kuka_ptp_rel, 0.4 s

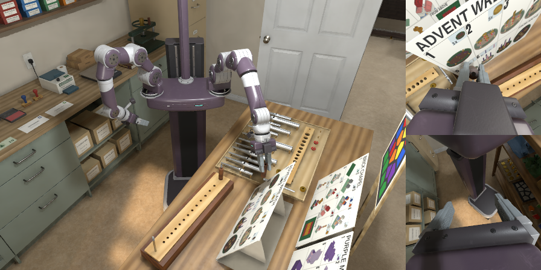R joints 40 28 33 117 0 49 0, 148 -260 151, -56 48 -68, 65 76 0, 94. L joints 14 43 8 77 0 26 0, 634 337 239, 44 11 -89, 25 -97 0, 21. Torso joints 822. Base. Camera 1509 43 1147, -77 3 -63, 4 100 0

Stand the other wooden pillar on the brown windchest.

R: PTP_REL {A1 0.00, A2 -0.13, A3 0.05, A4 0.16, A5 0.00, A6 -0.12, A7 0.00}
L: PTP_REL {A1 0.08, A2 -0.11, A3 0.04, A4 0.13, A5 0.15, A6 -0.08, A7 -0.19}
L: GRIP(9.4)
SET_base({forward 48.7, left -14.1, turn_left -13.91})
